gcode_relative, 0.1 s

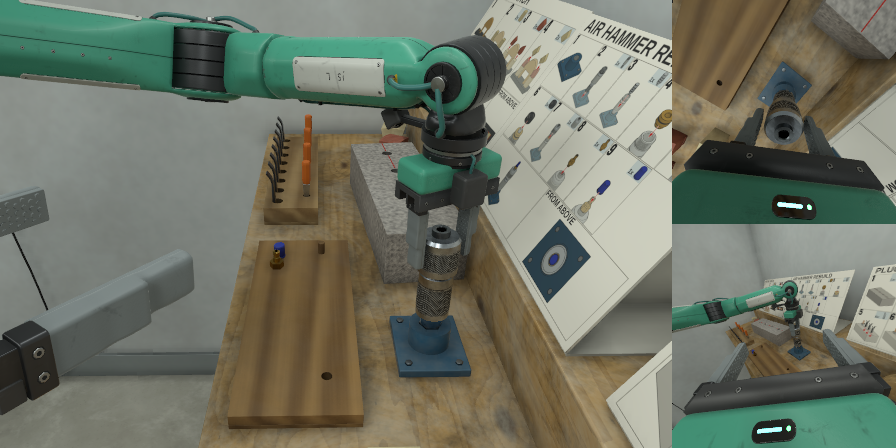R 470 -142 352, 58 81 -7, 81 -59 0, 110. L 735 169 153, 0 0 -100, 90 44 0, 59. Base. Camera 587 -391 498, 4 88 -48, 100 -3 1

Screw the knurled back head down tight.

T2 G91 G1 X0.0 Y0.0 Z0.0 A0.0 B0.0 C1.8 S18.6
